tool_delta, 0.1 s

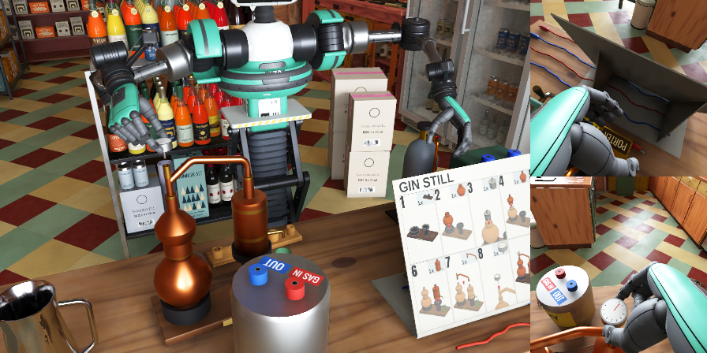R -220 349 827, 55 83 -5, -9 -1 -100, 20, tips 15 22 124, 15 69 125, 6 45 63, -10 42 56, -22 41 51. L 461 495 1101, -51 74 -44, -83 -29 48, 60, tips 15 -9 124, 21 -84 126, 4 -84 126, -12 -84 122, -28 -86 109. Base. Camera 811, -1 46 89, 100 3 0

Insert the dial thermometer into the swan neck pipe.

R498501505500500501485t501514497i502487496m500500500r500500501l500500500 L500499500500500500501t500501500i500500500m500500500r500500500 B500500500
